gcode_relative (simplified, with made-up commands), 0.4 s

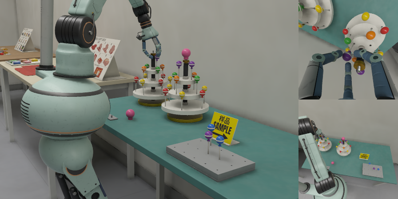R 524 262 272, 25 -20 -95, 16 97 -16, 34, tips 0 -25 146, 21 12 147, -22 12 146. Base. Camera -503 -1315 499, 51 82 -24, 85 -53 0

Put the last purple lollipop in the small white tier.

G91 G1 X-18.7 Y-17.8 Z51.9 A0.0 B-0.1 C-1.7 S46.2
M100 (thumb) 0.0 -3.4 0.0
M100 (index) 3.1 1.5 0.0
M100 (middle) -2.5 1.4 0.0
